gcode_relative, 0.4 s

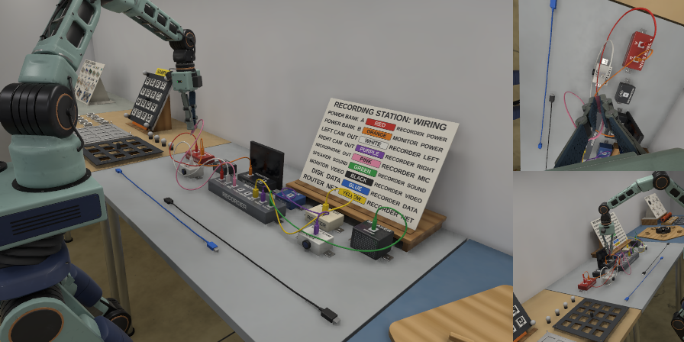R 537 282 206, 4 -7 -100, 86 50 0, 9. Base. Camera -103 -822 533, 61 70 -37, 76 -64 3

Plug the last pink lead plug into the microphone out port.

G91 G1 X90.6 Y-9.5 Z-5.5 A-16.4 B-9.1 C10.8 S0.4
